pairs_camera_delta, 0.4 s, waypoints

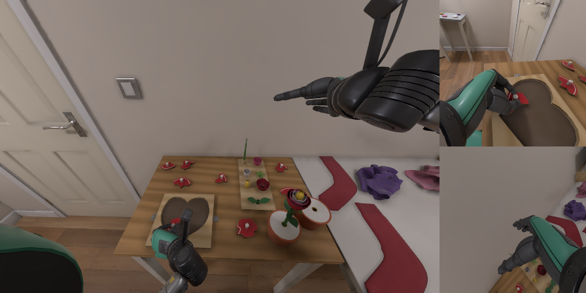R 189 -129 366, -49 -16 86, 86 -27 43, 96, tips 15 -12 123, 21 106 124, 4 106 125, -13 107 122, -28 104 102. L -170 286 527, -1 16 99, 100 -2 1, 6, tips 15 -31 125, 16 -59 126, 6 -44 67, -10 -41 59, -22 -40 54. Camera 580, -2 -79 -61

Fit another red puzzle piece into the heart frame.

R: position x=+0 y=+0 z=-1 rotation rx=+0.1 ry=+0.0 rz=+0.0 | L: position x=+0 y=+0 z=+0 rotation rx=-0.1 ry=+0.0 rz=+0.1 grip=+9 thumb thumb_x=+0 thumb_y=+5 thumb_z=-1 index index_x=-2 index_y=-8 index_z=-1 middle middle_x=+0 middle_y=+0 middle_z=+2 ring ring_x=+0 ring_y=+0 ring_z=+2 little little_x=+0 little_y=+0 little_z=+2
